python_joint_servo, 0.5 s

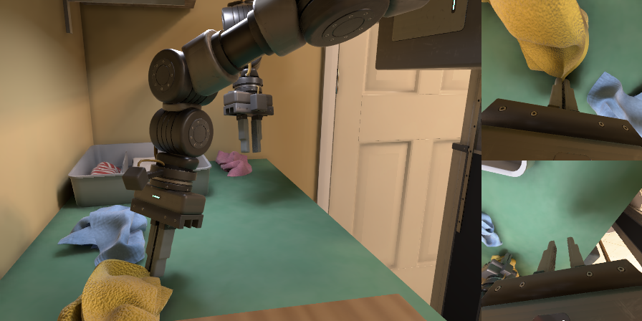R joints 85 24 -100 108 -65 -5 53, 467 -89 143, -1 26 -96, -87 -47 -12, 23. L joints 77 3 -115 45 -62 -10 -1, 667 186 21, 23 21 -95, 68 -73 0, 2. Torso joints 782. Base. Camera 617 674 301, -16 -96 -24, -99 16 0
right.servo_j([1.489, 0.425, -1.748, 1.887, -1.128, -0.094, 0.917])
right.gripper.move(0.023)
left.servo_j([1.338, 0.056, -2.000, 0.779, -1.087, -0.180, -0.014])
left.gripper.move(0.002)
torso.move(0.782)
base.move(0.000, 0.000, 0.000)

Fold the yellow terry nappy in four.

right.servo_j([1.443, 0.457, -1.722, 1.895, -1.076, -0.076, 0.931])
left.servo_j([1.447, 0.255, -1.916, 1.250, -1.195, -0.300, 0.148])
